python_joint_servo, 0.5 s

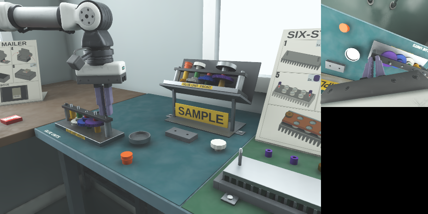R joints -62 96 89 135 85 87 85, 580 -33 87, 0 0 -100, -38 93 0, 8. Torso joints 633. Base. Camera 165 -443 269, 82 49 -30, 50 -87 -4
arm.servo_j([-1.085, 1.668, 1.551, 2.355, 1.491, 1.513, 1.484])
arm.gripper.move(0.008)
torso.move(0.633)
base.move(0.000, 0.000, 0.000)

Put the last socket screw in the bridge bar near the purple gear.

arm.servo_j([-1.083, 1.660, 1.571, 2.354, 1.510, 1.505, 1.484])
arm.gripper.move(0.000)
